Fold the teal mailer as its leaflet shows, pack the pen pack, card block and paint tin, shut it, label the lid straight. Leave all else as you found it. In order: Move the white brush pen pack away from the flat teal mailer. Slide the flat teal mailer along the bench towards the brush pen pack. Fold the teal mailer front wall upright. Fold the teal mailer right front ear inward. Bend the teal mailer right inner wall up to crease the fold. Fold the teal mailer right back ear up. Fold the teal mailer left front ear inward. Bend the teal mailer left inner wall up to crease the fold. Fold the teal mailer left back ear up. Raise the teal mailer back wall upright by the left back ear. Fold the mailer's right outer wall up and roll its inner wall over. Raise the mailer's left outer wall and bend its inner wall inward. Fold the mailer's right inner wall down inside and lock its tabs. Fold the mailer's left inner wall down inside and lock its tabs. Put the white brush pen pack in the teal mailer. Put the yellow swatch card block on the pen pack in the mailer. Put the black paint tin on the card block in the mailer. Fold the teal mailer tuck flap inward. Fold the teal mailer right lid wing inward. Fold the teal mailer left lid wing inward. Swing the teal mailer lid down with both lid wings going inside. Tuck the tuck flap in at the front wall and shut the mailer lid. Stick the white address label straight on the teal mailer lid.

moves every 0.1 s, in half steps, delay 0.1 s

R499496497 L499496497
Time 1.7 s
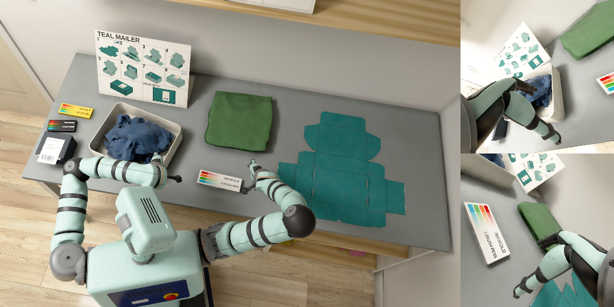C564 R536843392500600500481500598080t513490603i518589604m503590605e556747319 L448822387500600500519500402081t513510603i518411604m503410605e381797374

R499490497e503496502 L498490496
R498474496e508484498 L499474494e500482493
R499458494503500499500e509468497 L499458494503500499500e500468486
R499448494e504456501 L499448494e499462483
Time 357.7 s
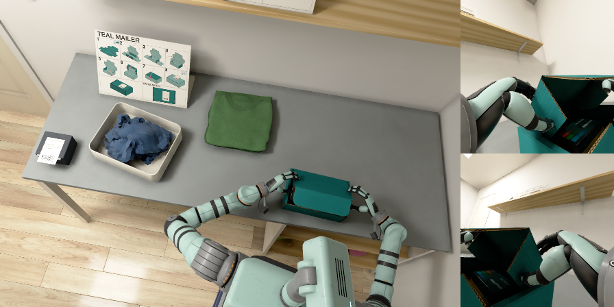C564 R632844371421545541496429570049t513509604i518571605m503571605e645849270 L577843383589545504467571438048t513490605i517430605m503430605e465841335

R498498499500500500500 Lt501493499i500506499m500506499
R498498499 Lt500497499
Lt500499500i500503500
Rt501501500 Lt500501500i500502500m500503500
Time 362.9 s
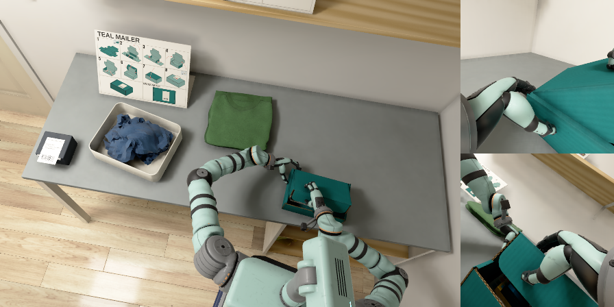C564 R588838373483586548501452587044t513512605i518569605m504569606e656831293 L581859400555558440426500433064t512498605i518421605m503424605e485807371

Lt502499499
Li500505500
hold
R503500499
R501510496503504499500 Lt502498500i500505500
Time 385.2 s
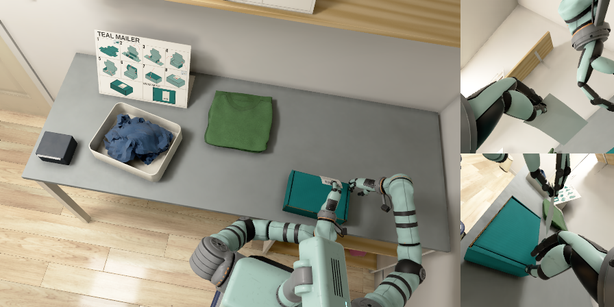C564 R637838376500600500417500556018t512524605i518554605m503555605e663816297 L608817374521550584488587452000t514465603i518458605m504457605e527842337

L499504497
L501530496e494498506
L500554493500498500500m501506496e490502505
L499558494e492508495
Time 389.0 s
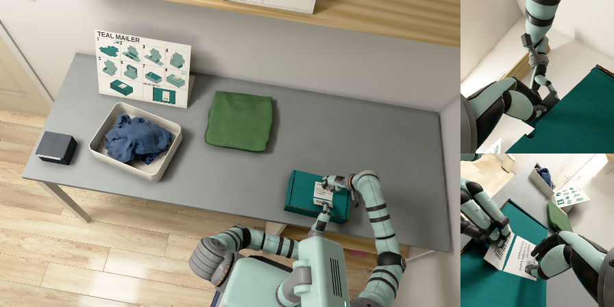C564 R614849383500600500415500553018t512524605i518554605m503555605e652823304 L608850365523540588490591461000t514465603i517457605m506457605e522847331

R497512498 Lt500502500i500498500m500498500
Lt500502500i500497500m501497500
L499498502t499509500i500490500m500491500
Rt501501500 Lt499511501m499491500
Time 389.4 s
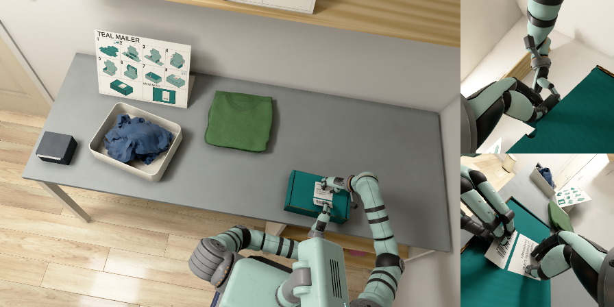C564 R614851382500600501415500553017t512524604i518554605m503554605e651824304 L608849365523540588490592461000t514468604i518455606m506455605e522847331

Lt499512501m498493500
Lt498511501
Ri500502500 Lt498511501m498499500
Lt498511501
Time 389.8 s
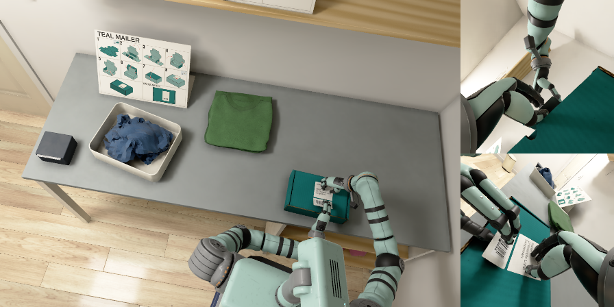C564 R614851382500600501415500553017t512524604i518554605m503554605e651824304 L608849365523540588490591461015t514473603i518446605m505446605e522847331

Rt502501500m501501501 Lt498512501
Lt498512501
L497502498t498513502
Ri500501501m500502501 L493500486497498501500e500500500
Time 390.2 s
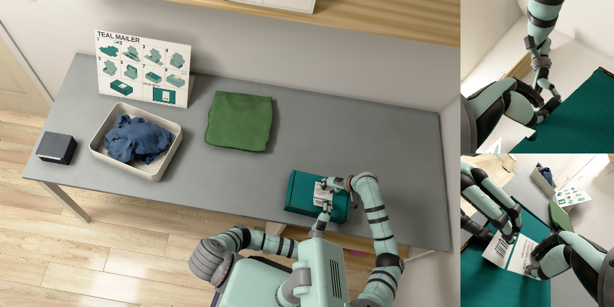C564 R614851382500600501415500553017t512524604i518554605m504554605e651824304 L608849365523541588490591460016t513475603i518446605m503446605e522847331

L489500473494496501500t498513501e501500498
L485496464493496503500t497511500e502502494
Ri500502501 L485492461493496503500e502502494
Rt498500500i500503501 L490484472488496504500t495509500e504498501
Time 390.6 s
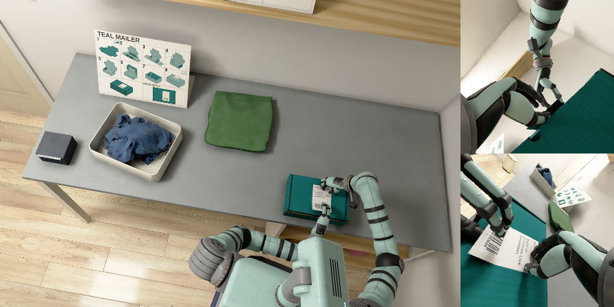C564 R613851382500600500415500553016t516525604i518553605m504554605e651824304 L606848360520545587490589456021t515480605i518446605m503446605e523847331

Rt497500501 L493474488481498504500e506494509
Rt496499500i500504501m499502501 L502470516478500505500t495503499e507488519
Rt495499500 L508476543480500506500t496499499e509482527
Rt495498500i500504501 L512490563486500503500t497497499e507478533
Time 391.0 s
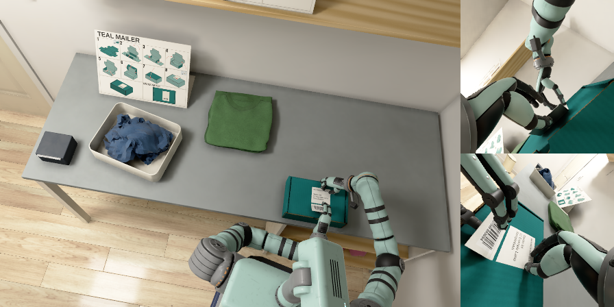C564 R614851382500600501415499553015t515526604i518553605m503555605e651824304 L606844361517557580488582444027t512486605i518446605m503446605e524845333

L514504571492500502500t501493500e504476534
Rt496498500i500505501m500501501 L511516557t503491500e502482525
Rt496497500 L507524538e502490516
L502524518
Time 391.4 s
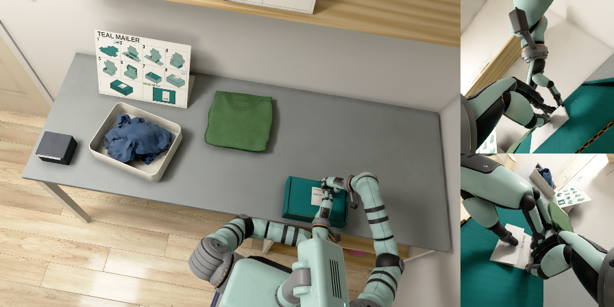C564 R613851382500600501415499553015t513526604i518553605m503555605e651824304 L609847374516562577487579440020t512479604i518446605m503446605e525841340

Rt497497501i500505501 L498518506t502496500
Ri500505501 L495514492t502496500
Rt501500500m500500501 L493508481497500501500
Rt502500500i500506501 L494502472t501504501
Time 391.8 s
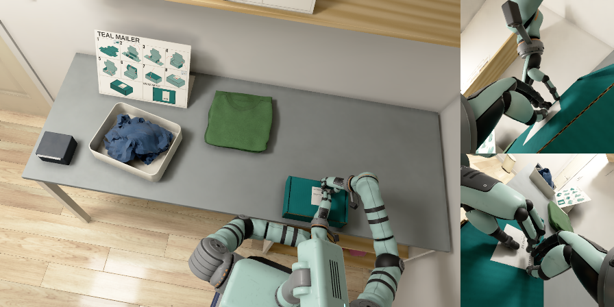C564 R614851382500600501415499553018t511524605i517554605m503555605e651824304 L608850374516562577487579439010t513469603i518446605m503446605e525841339

L492500464497500501500t500510503
L493500460t499515504
Ri500506502 L494496458494500501500t499523506
Rt500502500 L495472471489500502500t498525506e503502492
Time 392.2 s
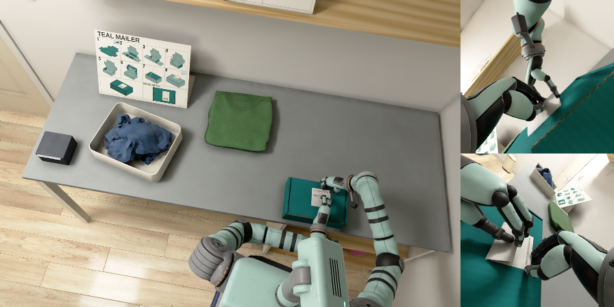C564 R613851382500600500415500553019t514523605i518555605m503553605e651824304 L607850368516563576487577438001t515459600i518446606m503444605e524844336

Rt499502500m500503501 L498450489486500503500t499514503e508490510
Ri501504501 L498462499491502503500t499500500e508490510
Lt500496499e502496504
hold
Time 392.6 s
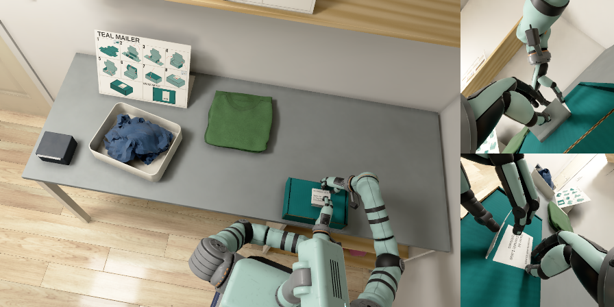C564 R614851382499600501415499553017t513524605i518555605m503554605e651824304 L607843364515569570485572432021t513479605i518446606m503445605e525843336

hold
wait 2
Rt499500500
Ri500503502 L501498503
hold
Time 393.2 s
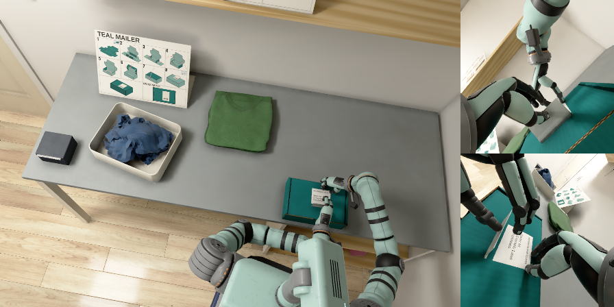C564 R614851382499600501415499553018t513524605i518555605m503554605e651824304 L607843364515569570485572432018t513476604i518446606m503445605e525843336

Ri500503501
hold
hold
L494498484e501500498
Rt501500500 L489496466e502502497
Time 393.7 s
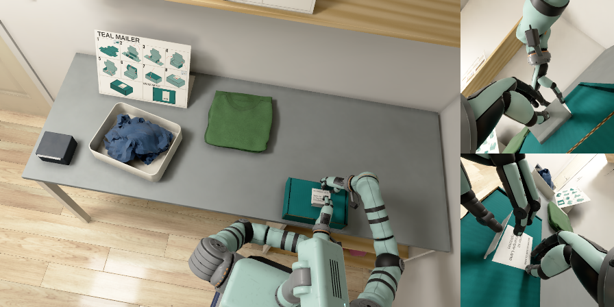C564 R614851382499600501415499553018t512524605i518554606m503555606e651824304 L607843365515569570485572432018t513476604i518446606m503445605e525843336

L487494461e503502495
L490496465e504502493
Rm501500500 L493496478500498500500e503502495
hold
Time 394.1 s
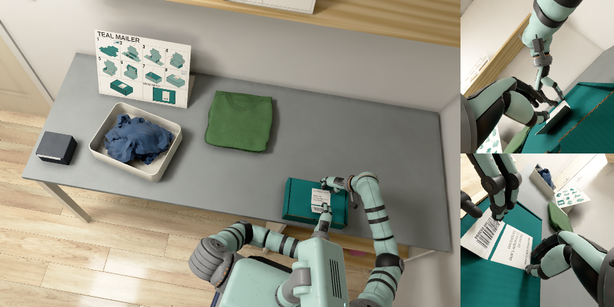C564 R614851382499600501415499553018t512524605i518554606m503555606e651824304 L605842357515569570485572432018t513476604i518446606m503445605e525844335

Ri500504500
Rt501500499
Rm499500500 L499500504
Rm499499500 L504508527504496498500
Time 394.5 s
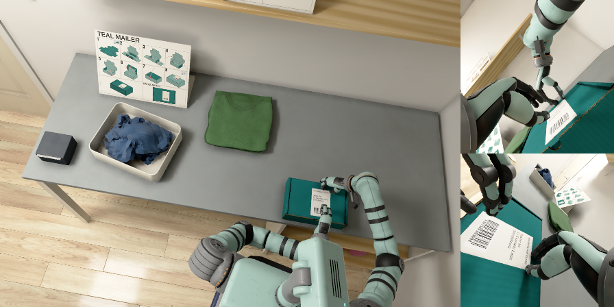C564 R614851382499600501415499553018t512524604i518555605m504555605e651824304 L604842356515569571486572432018t513476604i518446606m503445605e526844335

Rt501503499i500501500 L508514550508490498500
Rt501508499i500497500m500498500 L507518552508490498500
Rt502514497i500493499m500496499 L505522539507494497500
Rt502517495i499490497m500495498 L504524524
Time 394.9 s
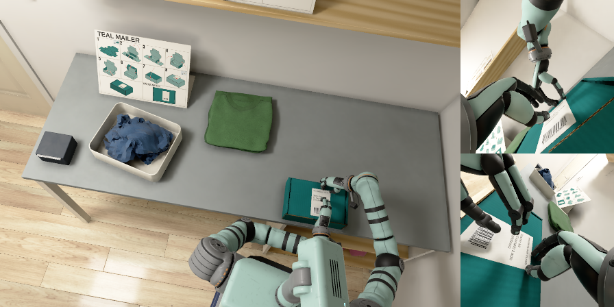C564 R614851382499600501415499553018t512524604i518555605m503554605e651824304 L606846366511565575491576436018t513476604i518446606m503446605e527842337

Rt502515496i499491498m500497499 L500522512502500501500e500496507
Rt501511497i500496499m500501500 L498512503e501496506
Rt501502500i500503501
Rt500499500i500505501m500503501 L496496495
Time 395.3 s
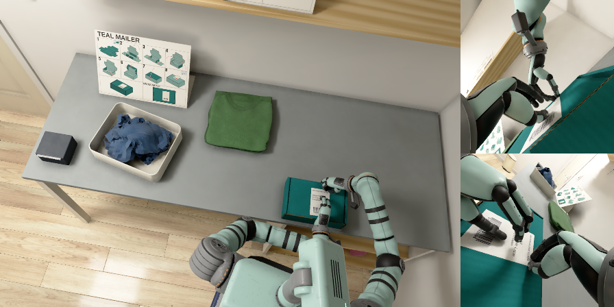C564 R614852382500600500415500553005t513531602i517547603m504551603e651824304 L607850368511564576491577437015t513473604i518446606m503446605e527841338

Rt500497501i500506502 L495492490t500504501
Rt500496501i500506502m500503501 L495488485
Ri501507502 L495490485t500501501e504498498
Rt500496501 L496502488e503496502
